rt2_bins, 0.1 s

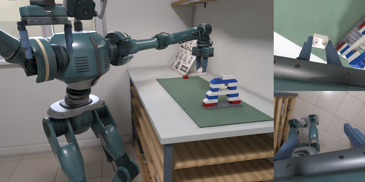R 315 -273 1194, 0 0 -100, 0 -100 0, 110. L 372 527 1006, -1 0 -100, 97 -23 -1, 31. Base. Camera 921 -542 1266, -67 68 -31, 72 69 -4

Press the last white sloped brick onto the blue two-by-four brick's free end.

0 128 128 128 128 128 128 0 143 119 134 128 127 117 254 128 128 128
